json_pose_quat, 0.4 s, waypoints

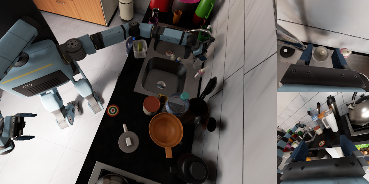R 444 -44 1192, 49 87 -7, 82 -48 -32, 94. L 437 1086 1053, 52 56 -64, 73 -68 0, 58. Camera 768 356 1871, -33 19 -92, 47 88 1
{"right": {"position": [0.444, -0.044, 1.192], "rotation": [0.436, -0.683, -0.263, -0.524], "gripper": 0.094}, "left": {"position": [0.437, 1.086, 1.053], "rotation": [0.168, -0.831, -0.362, -0.388], "gripper": 0.058}}

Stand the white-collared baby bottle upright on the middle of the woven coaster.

{"left": {"position": [0.440, 1.094, 1.049], "rotation": [0.166, -0.832, -0.355, -0.392], "gripper": 0.035}}
